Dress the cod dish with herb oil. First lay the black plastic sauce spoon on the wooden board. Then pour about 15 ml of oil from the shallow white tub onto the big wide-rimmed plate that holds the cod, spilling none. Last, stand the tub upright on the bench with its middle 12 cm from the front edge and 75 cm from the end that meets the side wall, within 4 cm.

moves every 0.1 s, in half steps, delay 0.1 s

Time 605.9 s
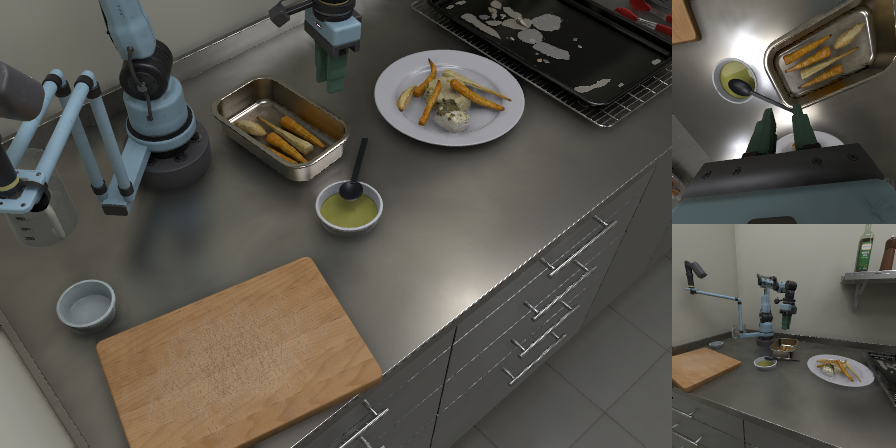C550 R498694485494600492442503582026

R517542480495462504500
R517542483495462504500
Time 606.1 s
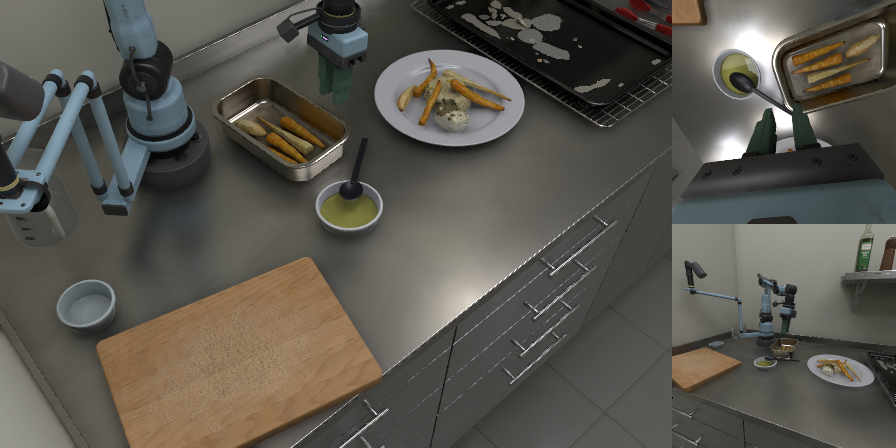C550 R500699483494599489431504573026

R517540483495462504500
R517540480495462504500
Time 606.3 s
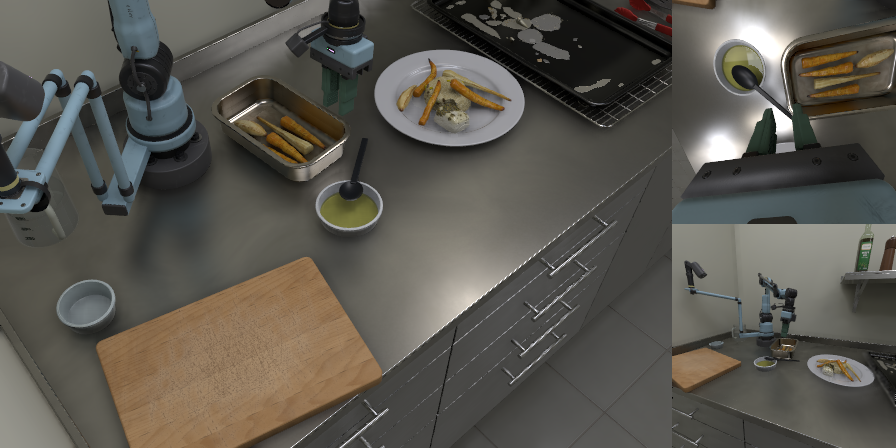C550 R501703482494599487422504563026

R519542479497462505500
R517542480497462505500
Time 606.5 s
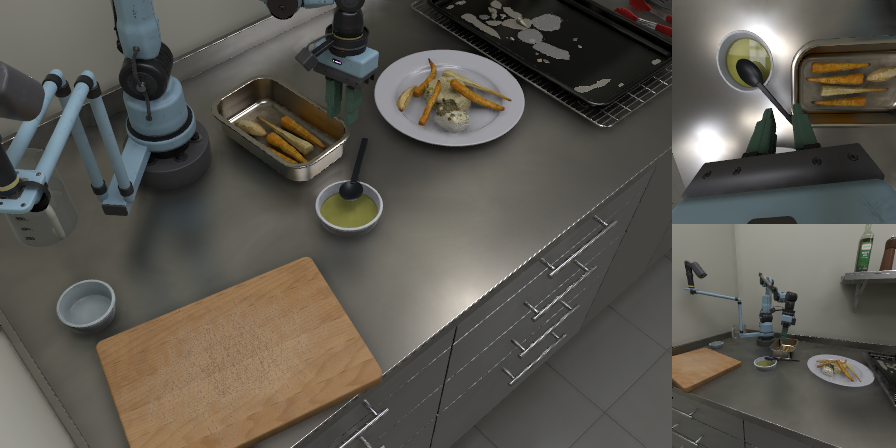C550 R503707479494599485414503551026

R518542482495460504500
R518540482495462504500
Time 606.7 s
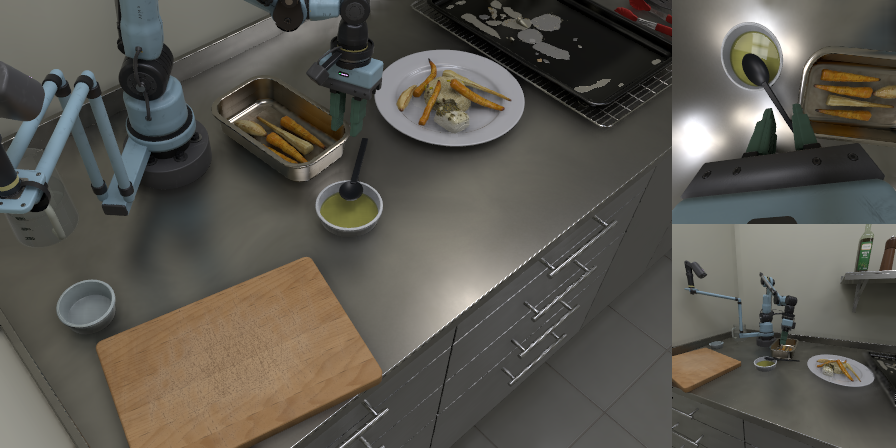C550 R505712477495598483408502538026

R518538482495464504500
R515534484497468503500
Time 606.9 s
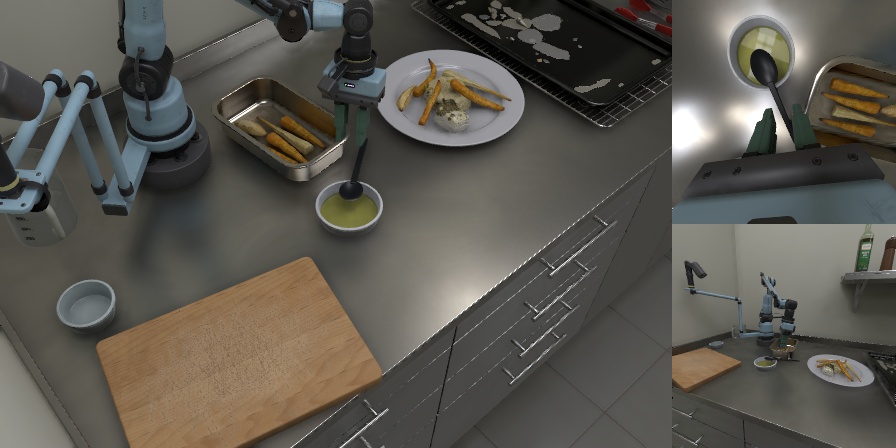C550 R507716475496598481403501526026

R509524489497478503500
R503510495498490501500
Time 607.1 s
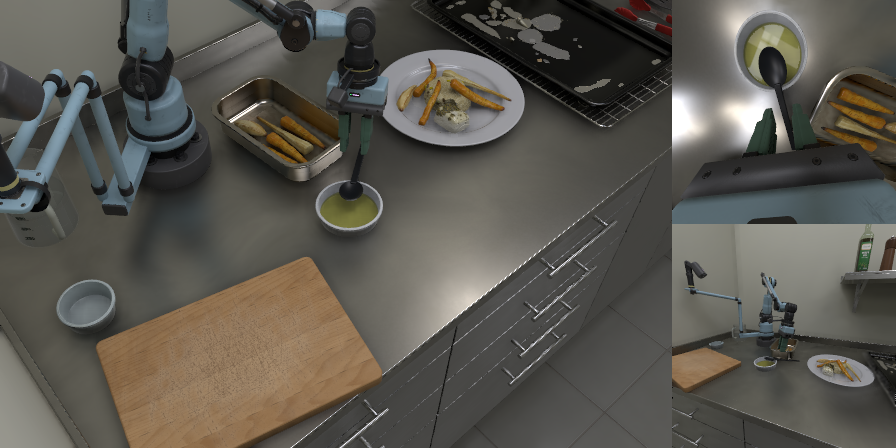C550 R508719474497598479401500517026

R502502499
hold
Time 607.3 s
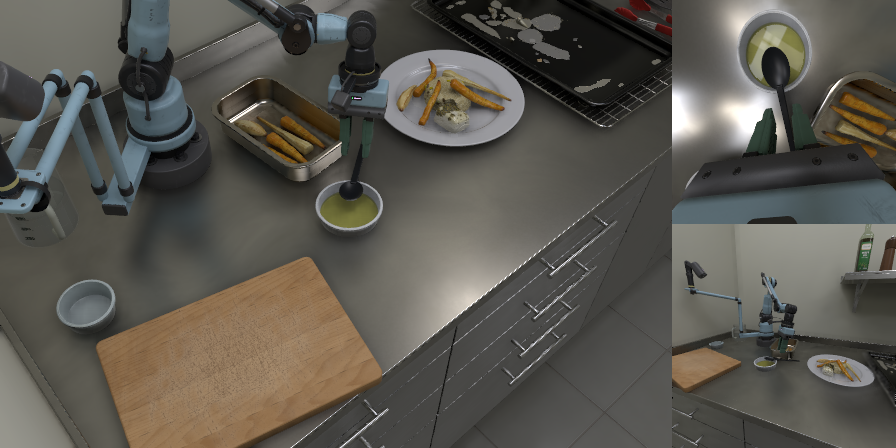C550 R508719474497598479401500516026

hold
R500502500
R501516502
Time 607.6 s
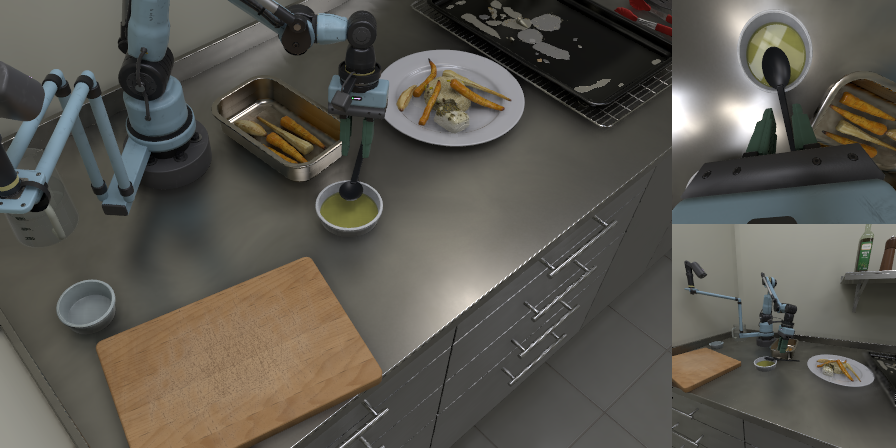C550 R508719474497598479401500516026

R501532502
R501546502
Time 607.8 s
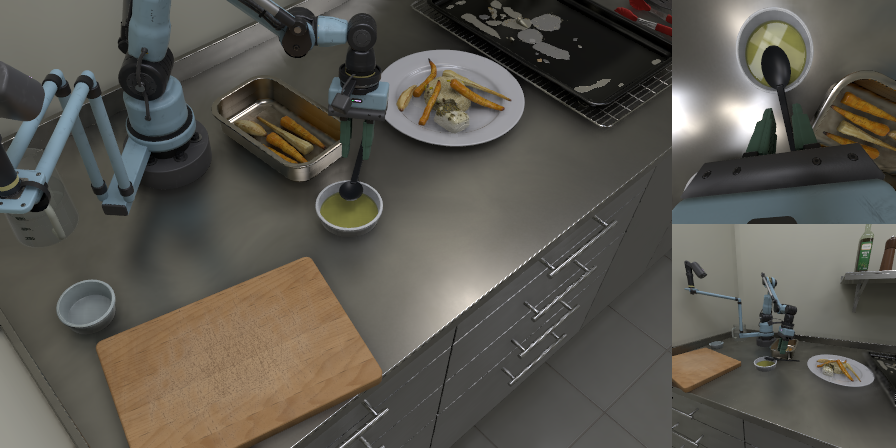C550 R509723474497598479401500516026

R503550500
R503544500
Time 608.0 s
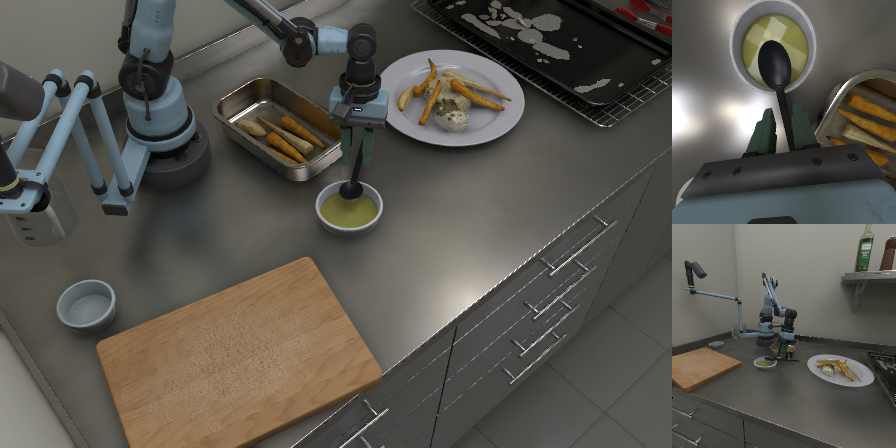C550 R509728474497598479401500516026

R500530500
R500516500
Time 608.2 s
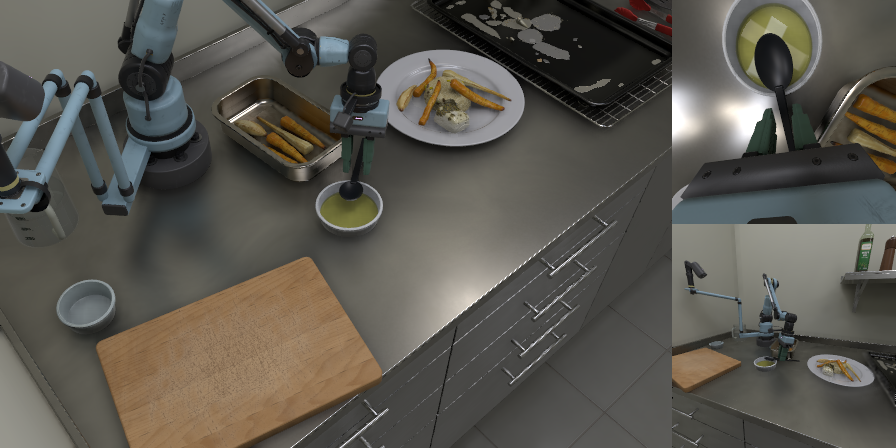C550 R509731474497598479401500516026

hold
hold
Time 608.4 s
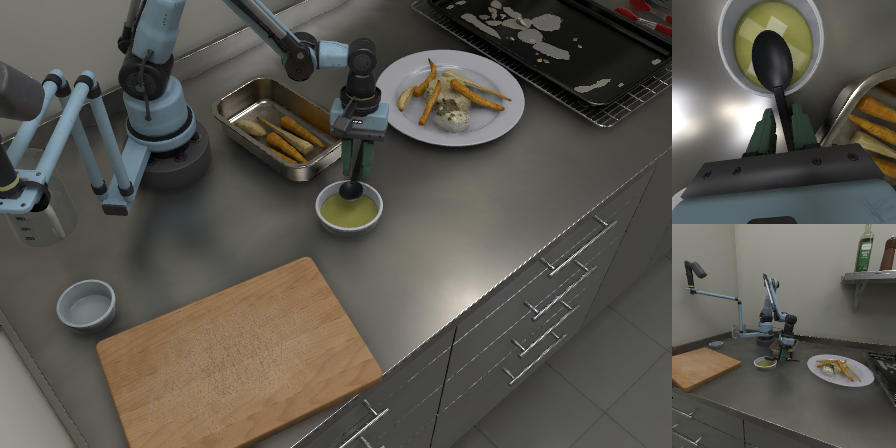C550 R509732474497598479401500516026

R500500500501500502474
hold
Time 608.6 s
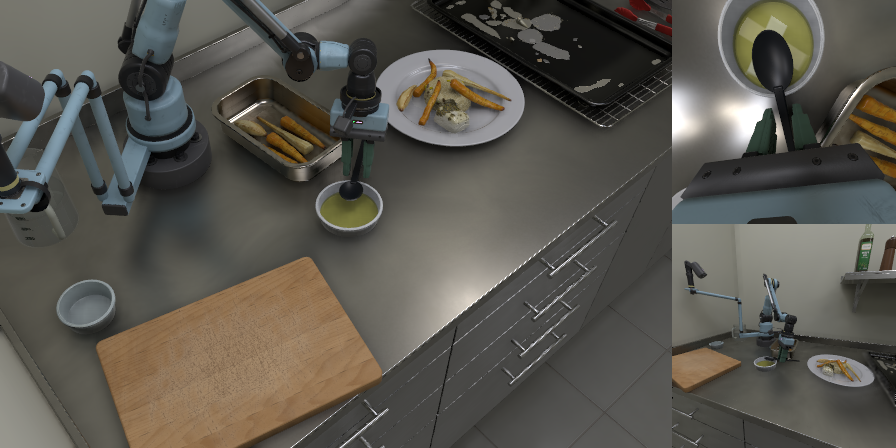C550 R509732474496598480401500516026

R500500500500500500500
hold
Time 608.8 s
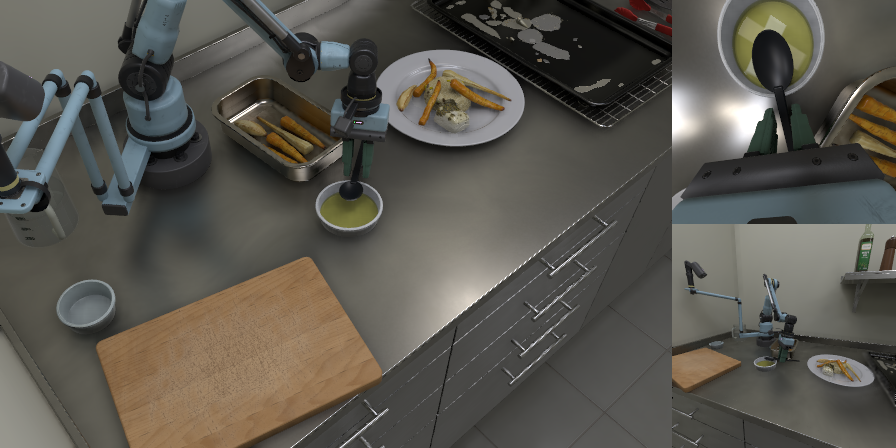C550 R509732474496598480401500516012

hold
hold
